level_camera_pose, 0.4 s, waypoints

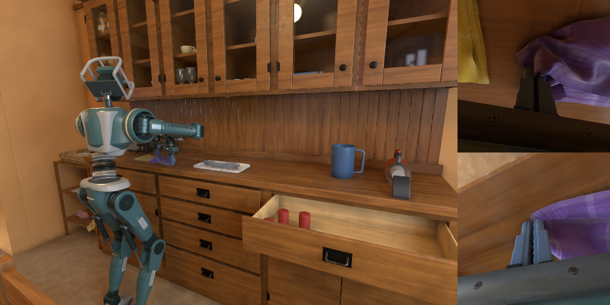R -405 401 1670, 0 100 1, -77 -1 64, 3. L -538 377 1801, 1 100 0, 79 0 -62, 3. Base. Camera 599, -1 20 98, 100 3 0
R399600668500600501423499564003 L366594700501600500579500438003 B500500500

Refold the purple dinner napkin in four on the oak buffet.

R399601667500600501423499564003 L366594700500600500579500438014
